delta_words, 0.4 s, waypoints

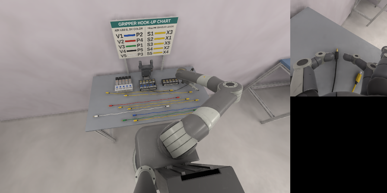R 477 862 709, 61 73 31, 57 -14 -81, 24, tips 0 -25 158, 30 124 157, 0 23 160, -30 120 161. Base. Camera 1763, 0 86 52, 100 0 0

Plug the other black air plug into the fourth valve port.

R down 43 near 2 tipaway 0 open 1t500499501i500500501m500500500r500505495 B500500500
